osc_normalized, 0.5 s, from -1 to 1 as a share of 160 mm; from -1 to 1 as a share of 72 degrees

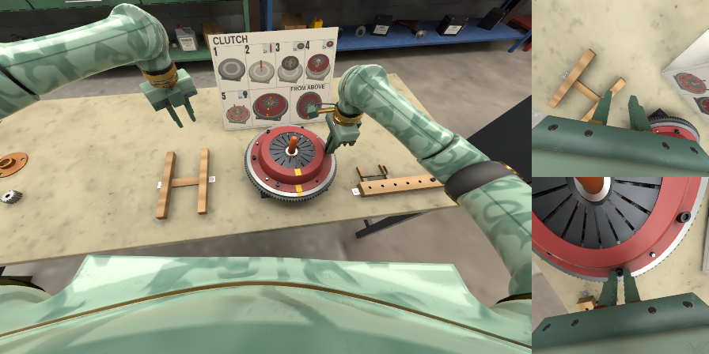R 487 -193 86, 0 0 -100, 99 13 0, 12. L 521 245 159, 1 0 -100, 62 -79 0, 30. Base. Camera 128 1 529, 49 1 -87, 2 -100 0

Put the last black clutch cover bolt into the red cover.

[-0.007, -0.023, 0.107, 0.000, 0.000, 0.000, 0.51, 0.000, 0.000, 0.000, 0.000, 0.000, 0.000, 0.45, 0.000, 0.000, 0.000]
